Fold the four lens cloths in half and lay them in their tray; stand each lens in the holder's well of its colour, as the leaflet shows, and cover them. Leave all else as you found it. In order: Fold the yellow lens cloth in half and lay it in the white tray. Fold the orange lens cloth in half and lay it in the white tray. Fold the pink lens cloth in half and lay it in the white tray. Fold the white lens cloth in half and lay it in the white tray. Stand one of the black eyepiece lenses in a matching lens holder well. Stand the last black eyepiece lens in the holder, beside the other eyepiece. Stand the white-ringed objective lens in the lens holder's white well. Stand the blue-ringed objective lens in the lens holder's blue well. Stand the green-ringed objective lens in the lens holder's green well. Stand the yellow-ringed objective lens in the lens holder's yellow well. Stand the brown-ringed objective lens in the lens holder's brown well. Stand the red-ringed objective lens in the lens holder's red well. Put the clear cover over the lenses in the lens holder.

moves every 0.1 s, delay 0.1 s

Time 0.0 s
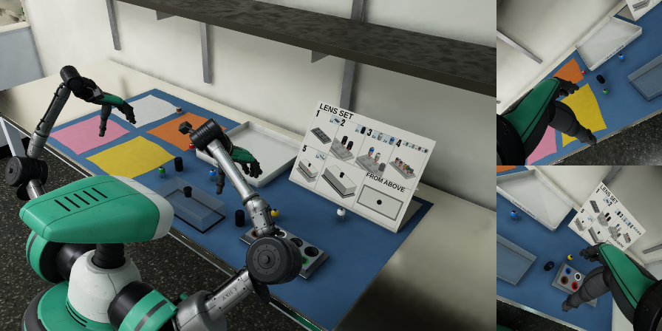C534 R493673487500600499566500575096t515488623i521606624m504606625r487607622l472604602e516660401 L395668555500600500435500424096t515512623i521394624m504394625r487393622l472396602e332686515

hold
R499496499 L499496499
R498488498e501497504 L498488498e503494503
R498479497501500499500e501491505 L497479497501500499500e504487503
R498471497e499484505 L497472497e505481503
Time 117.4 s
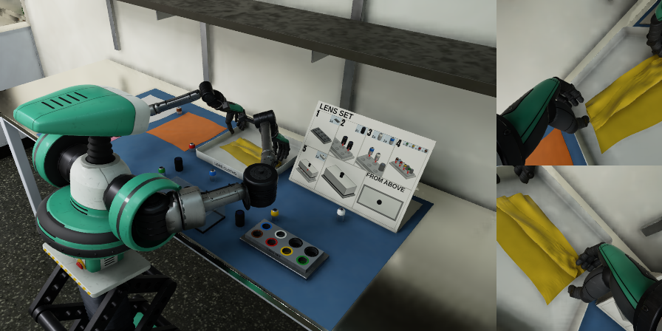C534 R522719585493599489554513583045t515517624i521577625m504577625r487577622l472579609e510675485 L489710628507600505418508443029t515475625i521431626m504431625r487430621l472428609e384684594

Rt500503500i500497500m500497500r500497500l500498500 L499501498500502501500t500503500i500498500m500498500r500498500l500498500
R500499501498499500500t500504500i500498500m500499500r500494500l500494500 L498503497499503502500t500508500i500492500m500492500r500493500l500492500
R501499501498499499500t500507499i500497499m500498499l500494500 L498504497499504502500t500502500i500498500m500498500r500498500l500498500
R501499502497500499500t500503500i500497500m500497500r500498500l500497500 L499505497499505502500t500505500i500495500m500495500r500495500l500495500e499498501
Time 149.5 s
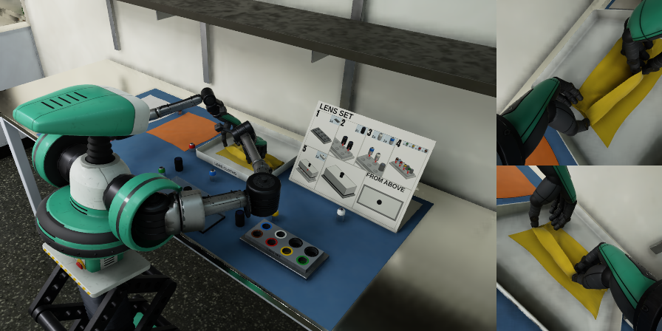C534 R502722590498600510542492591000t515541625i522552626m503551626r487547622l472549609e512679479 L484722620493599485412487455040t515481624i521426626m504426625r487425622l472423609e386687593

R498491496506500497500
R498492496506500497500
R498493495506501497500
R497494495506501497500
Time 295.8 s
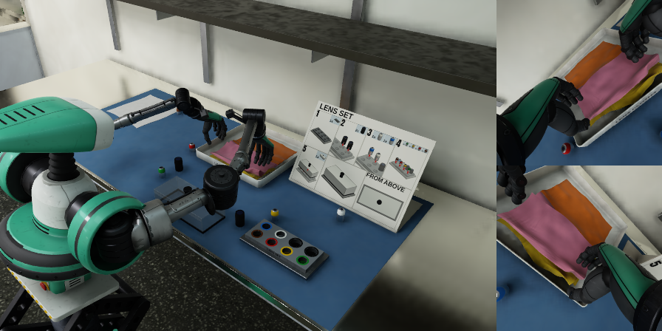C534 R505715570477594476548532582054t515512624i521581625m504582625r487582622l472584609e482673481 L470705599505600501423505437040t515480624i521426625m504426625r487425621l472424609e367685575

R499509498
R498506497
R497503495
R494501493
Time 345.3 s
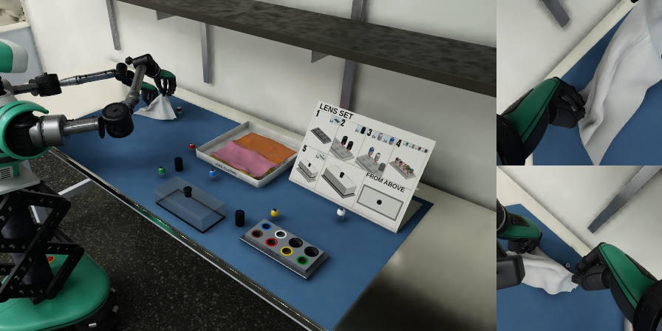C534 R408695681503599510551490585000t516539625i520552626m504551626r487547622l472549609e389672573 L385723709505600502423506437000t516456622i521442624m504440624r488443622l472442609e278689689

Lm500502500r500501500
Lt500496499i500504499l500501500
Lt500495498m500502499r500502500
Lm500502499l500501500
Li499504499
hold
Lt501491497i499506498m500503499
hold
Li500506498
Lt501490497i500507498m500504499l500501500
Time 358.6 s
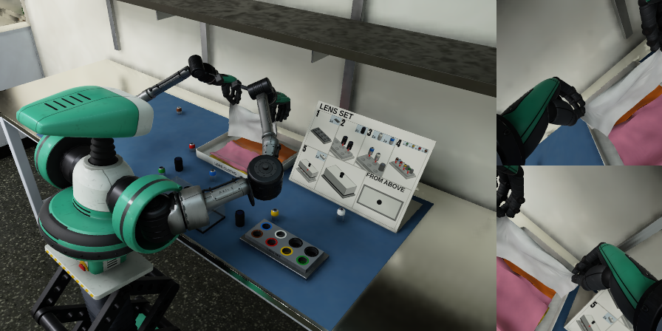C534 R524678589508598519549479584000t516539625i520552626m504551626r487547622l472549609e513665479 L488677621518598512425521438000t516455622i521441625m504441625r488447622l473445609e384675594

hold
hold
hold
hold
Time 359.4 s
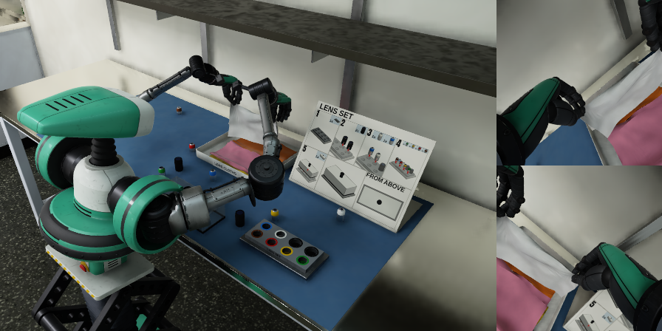C534 R524678589508598519550480584000t516539625i520552626m504551626r487547622l472549609e513665479 L488677621518598511425521438000t516455622i521441625m504441625r488447622l473445609e385675593

hold
hold
hold
R502500503501500499500 L502500503501500499500
R504500506502500499500 L504501506502500498500
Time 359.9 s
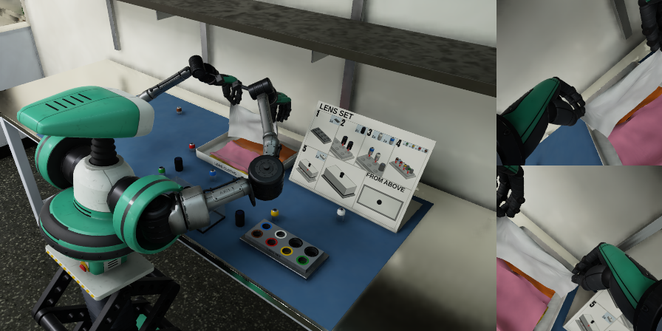C534 R525678589508598519549479584000t516539625i520552626m504551626r487547622l472549609e513665479 L488677621518598512425522438000t516455622i521441625m504441625r488447622l473445609e385675593

R507501509503500498500 L507502509502500497500
R509502511504500498500 L509502511502500497500
R510503513505501497500 L510503513503501496500
R511503514505501497500 L511503515504501496500
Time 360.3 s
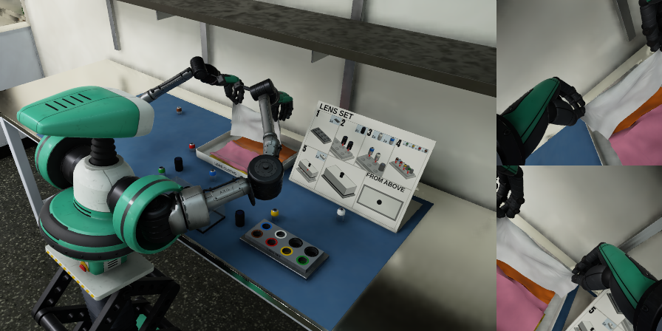C534 R528679594511596524549474583000t516539625i520552626m504551626r487547622l472549609e513666481 L491678626522596515426527439000t516455622i521441625m504441625r488447622l473445609e386676593

R512503516505500497500 L512504516504500495500
R513504516506500497500 L513504516504500495500
R514505516506501496500 L514506517504500495500
R514505516506501496500 L514506517505500494500
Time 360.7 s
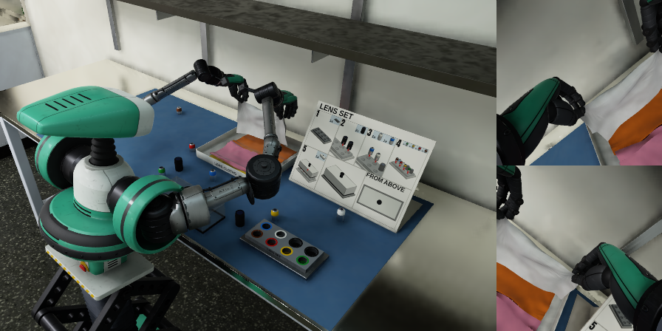C534 R533680600515594530548467581000t516539625i520552626m504551626r487547622l472549609e511668484 L496679631528594519427534441000t516455622i521441625m504441625r488447622l473445609e389678592

R514505516506500496500 L514506516505500494500
R513507516506500497500 L513507516504500495500
R513507515506500497500 L513507515504500495500
R513507514506500497500 L513507514504500495500
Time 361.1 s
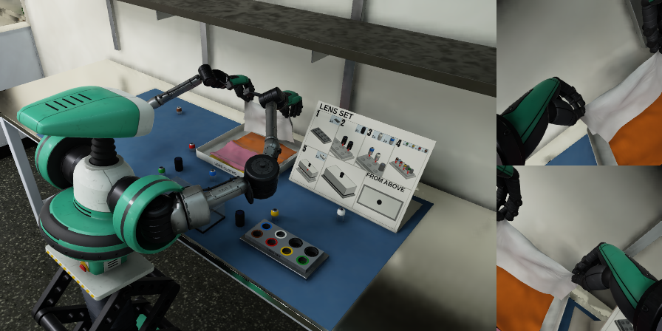C534 R538683606519591537547459578000t516539625i520552626m504551626r487547622l472549609e510670488 L502682638534591524429542443000t516455622i521441625m504441625r488447622l473445609e392680591

R511506512505500497500 L511507513504499496500
R510506510504500497500 L509506511503499497500
R508504509504500498500 L507505509502500497500
R506504507 L506504507502500497500
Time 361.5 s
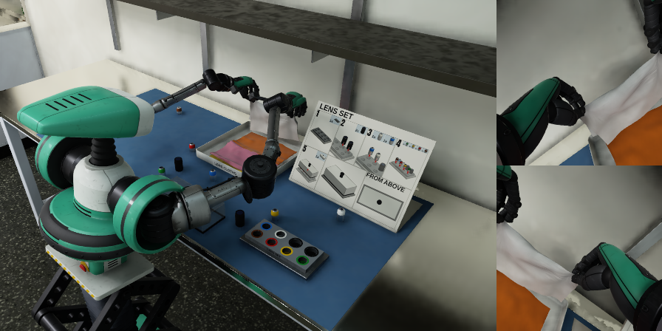C534 R543686612523587543545451575000t516539625i520552626m504550626r487547622l472549609e508672491 L507684644539587529432548445000t516455622i521441625m504441625r488447622l473445609e395681589

R503502504502500499500
L501501501
hold
hold
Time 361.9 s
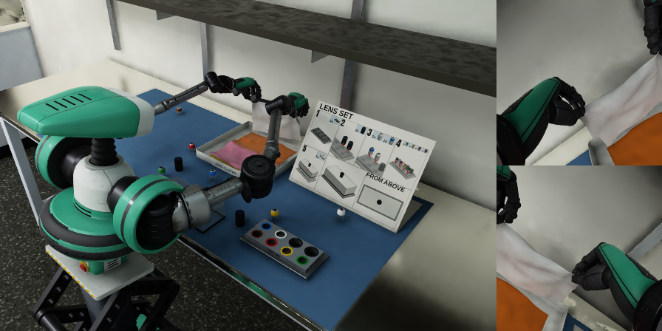C534 R544686613523586545544450574000t516539625i520552626m504550626r487547622l472549609e508673491 L508685645541586530433550445000t516455622i521441625m504441625r488447622l473445609e396681589

hold
hold
hold
hold
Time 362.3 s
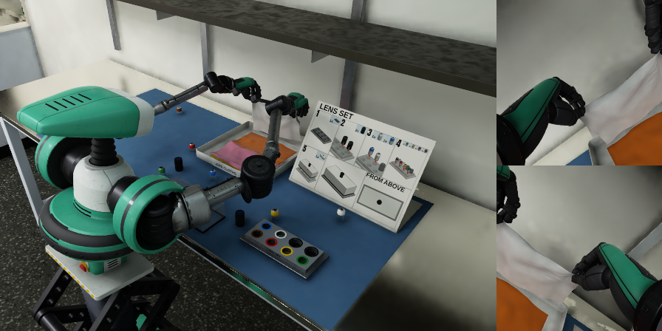C534 R544686613523586545544450574000t516539625i520552626m504550626r487547622l472549609e508673491 L508685645541586530433550445000t516455622i521441625m504441625r488447622l473445609e395681589

hold
hold
hold
hold
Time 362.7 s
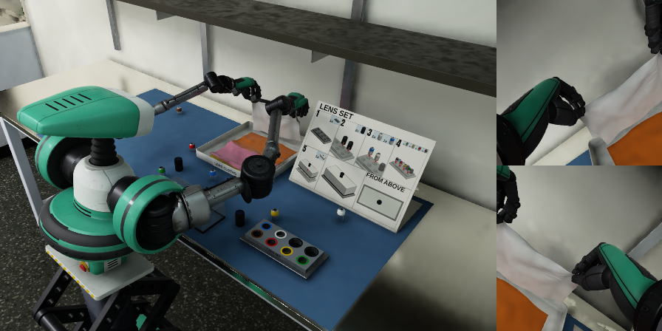C534 R544686613523586545544450574000t516539625i520552626m504550626r487547622l472549609e508673491 L508685645541586530433550445000t516455622i521441625m504441625r488447622l473445609e395681589

hold
R499501500 L500502500
R499503500 L500506499
R499505499 L500508499
R499506499 L499508498
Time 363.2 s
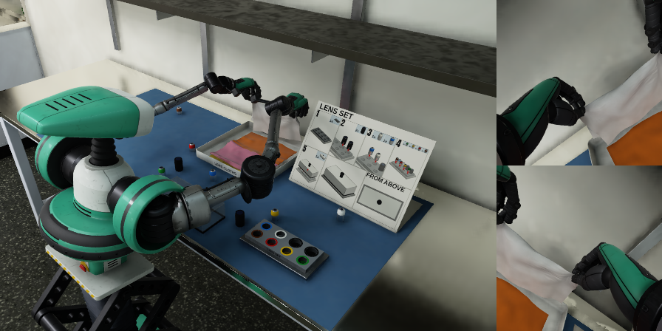C534 R544687613523586545544450574000t516539625i520552626m504550626r487547622l472549609e508673491 L508687645541586530433550445000t516455622i521441625m504441625r488447622l473445609e395683589

R499506498 L496506496
R498505497 L494506493e489504505
R497505496 L492505491
R496506496 L492504491
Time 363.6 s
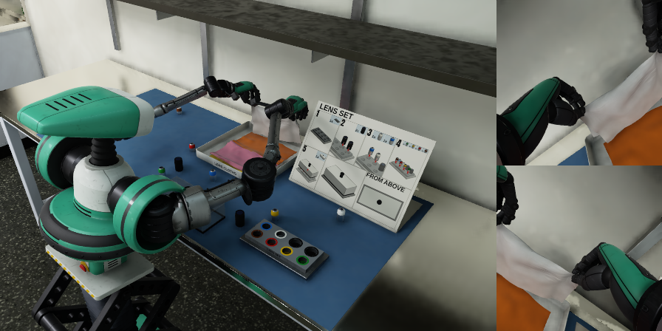C534 R543690612523586545544450574000t516539625i520552626m504550626r487547622l472549609e509675489 L506690643541586530433550445000t516455622i521441625m504441625r488447622l473445609e391685590

R497507497 L493506492
R497507497 L495508494
R498508498 L497511496
R499508498 L499510499
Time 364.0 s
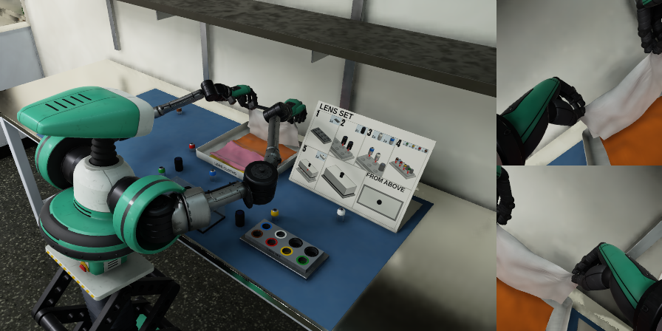C534 R542693611523586545544450574000t516539625i520552626m504550626r487547622l472549609e510676488 L504693640541586529433550445000t516455622i521441625m504441625r488447622l473445609e388687591

R500508499 L501511501
R500508499 L502510503
R499508500 L503509503
R499508500 L502508502
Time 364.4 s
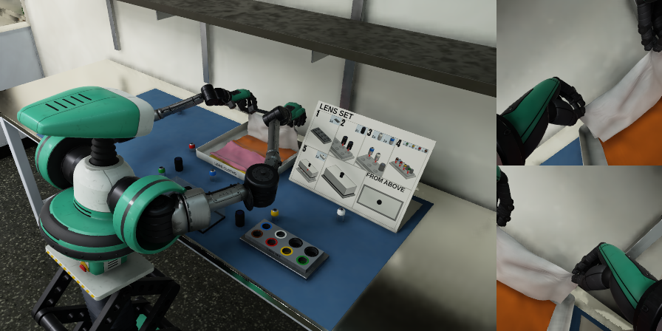C534 R542696611523586545544450574000t516539625i520552626m504550626r487547622l472549609e510678487 L504697641541587529433550445000t516455622i521441625m504441625r488447622l473445609e388689591

R499507499 L501507500
R498507497 L498506499
R495505494 L495504495
R492505491 L492503492
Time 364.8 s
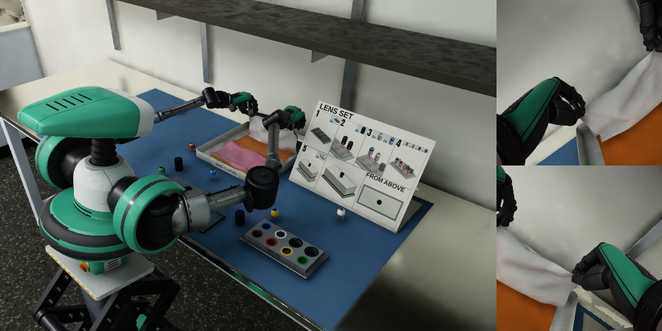C534 R542699610523586545544450574000t516539625i520552626m504550626r487547622l472549609e511679486 L505700641541587529433550445000t516455622i521441625m504441625r488447622l473445609e387691591

R490504488 L490502489
R489505487 L489503488
R489507487 L490506488
R489509488 L490507489
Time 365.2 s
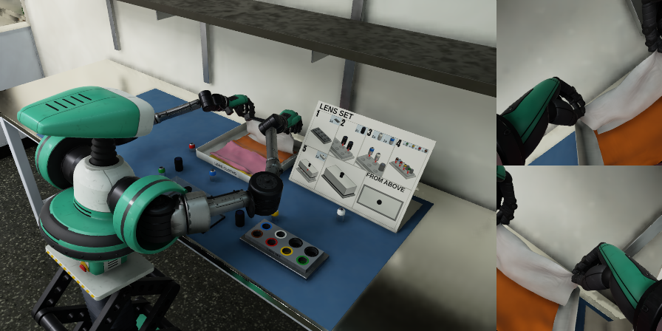C534 R537702605524586545544449574000t516539625i520552626m504550626r487547622l472549609e513681480 L500702636541586529433550445000t516455622i521441625m504441625r488447622l473445609e382693592

R490511489 L492509489
R492511490 L492509491
R494507493 L496507494e493501501
hold
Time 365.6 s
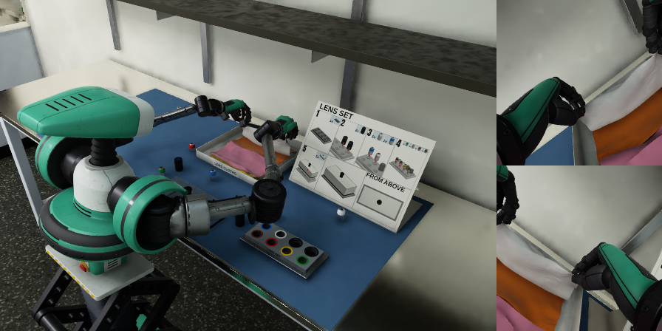C534 R534705601523586545544449574000t516539625i520552626m504550626r487547622l472549609e515684476 L497705633541587529433550445000t516455622i521441625m504441625r488447622l473445609e378696592

L500499500
hold
hold
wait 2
R498500498 L498499498501500500500
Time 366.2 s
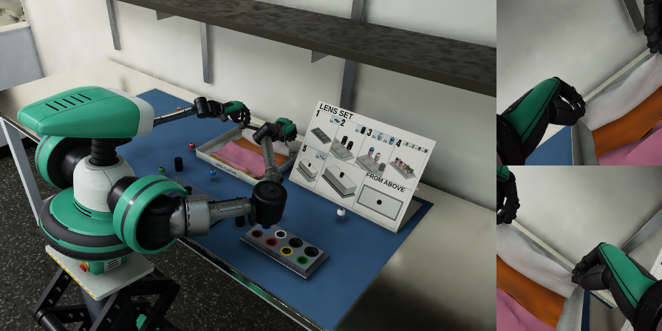C534 R534706601523586545544450574000t516539625i520552626m504550626r487547622l472549609e515683476 L497706633541587529433550445000t516455622i521441625m504441625r488447622l473445609e378695592

R497502496 L496500495
R496503495 L494501494
R495503494 L495501494
R495504494 L495502495
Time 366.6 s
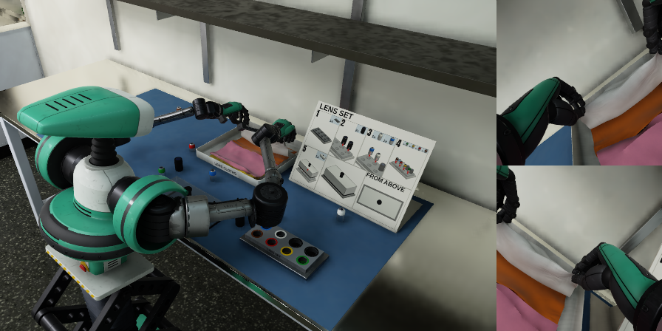C534 R532707599523586545544450574000t516539625i520552626m504550626r487547622l472549609e515684474 L496706631541586530433550446000t516455622i521441625m504441625r488447622l473445609e376696593

R495505495 L495504494
R497504497
hold
hold
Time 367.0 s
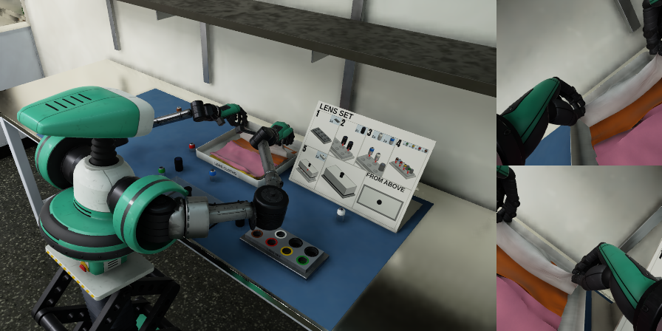C534 R531708598523586545544450574000t516539625i520552626m504550626r487547622l472549609e516685473 L494707629541586530433550446000t516455622i521441625m504441625r488447622l473445609e374697593

hold
hold
hold
L500500499
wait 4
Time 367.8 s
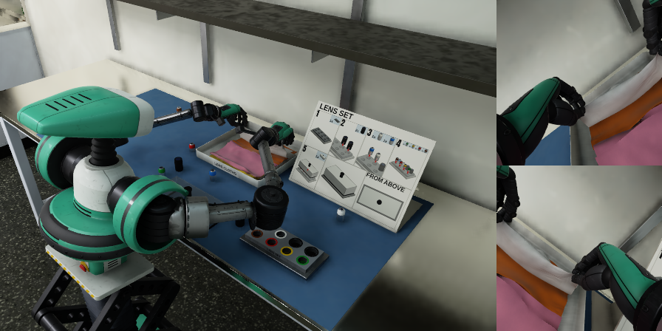C534 R531708598523586545544450574000t516539625i520552626m504550626r487547622l472549609e516685473 L494707629541586530433550446000t516455622i521441625m504441625r488447622l473445609e375697593

hold
hold
hold
hold
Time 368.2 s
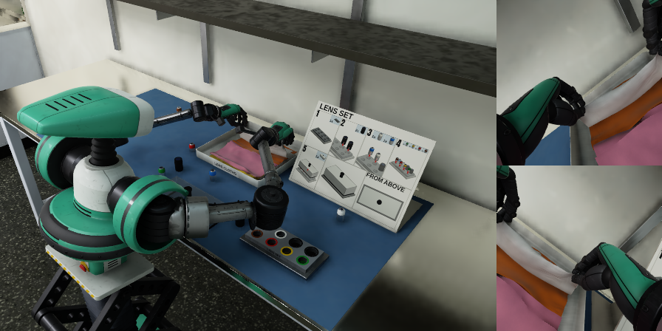C534 R531708598523586545544450574000t516539625i520552626m504550626r487547622l472549609e516685473 L494707629541586530433550446000t516455622i521441625m504441625r488447622l473445609e375697593

L500499500
hold
hold
R498502497499501501500 L499502498499500501500
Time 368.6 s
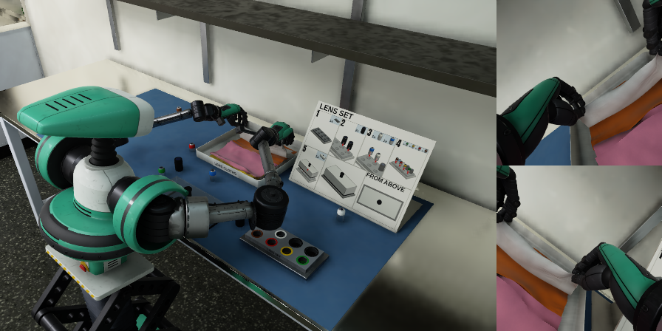C534 R531708598523586545544450574000t516539625i520552626m504550626r487547622l472549609e516685473 L495707629541587530433550446000t516455622i521441625m504441625r488447622l473445609e375697593

R496505495498501501500 L497506497
R495509494497500502500 L496509496498500503500
R495511494496500502500 L496511496497500504500
R494512494495500502500 L497511495497500504500
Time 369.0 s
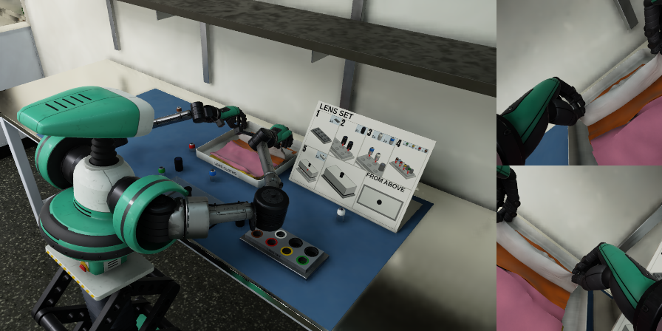C534 R529712596522589541546454576000t516539625i520552626m504550626r487547622l472549609e516685472 L493710628537589527431546444000t516455622i521441625m504441625r488447622l473445609e374697592

R493512494495500502500 L497513495497500504500
R494512493496500503500 L496512495497500504500
R494512493496500503500 L496512496497500504500
R495511494496500503500 L497510496496500504500
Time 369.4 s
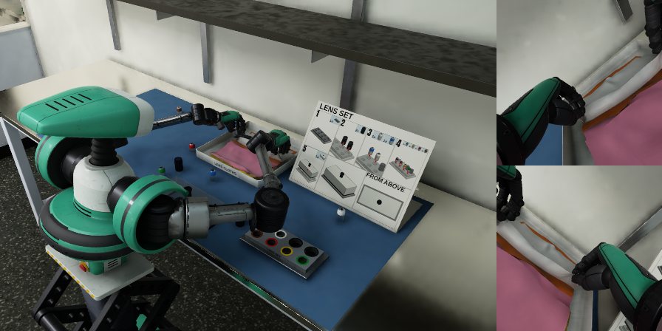C534 R527717593518592536547460578000t516539625i520552626m504550626r487547622l472549609e516686471 L492716626533592524429540442000t516455622i521441625m504441625r488447622l473445609e374698592

R496509496495499502500 L497509496496500504500
R497506497496499502500 L498506497497500503500
R498503498497500502500 L498504498
R498501499 L499502499499500501500
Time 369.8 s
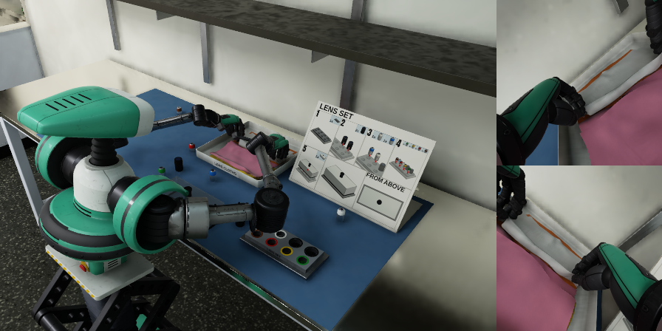C534 R525720591515594531548466581000t516539625i520552626m504550626r487547622l472549609e516686472 L491719625529594520427535441000t516455622i521441625m504441625r488447622l473445609e374698592

hold
R500500500
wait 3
R499499500499500501500 L500499499499500502500
R499499500497500502500t501517494i500491497m501495497r500502500l500502500 L500499499498500503500t501495498i500507498m500504499r500499500l499498500
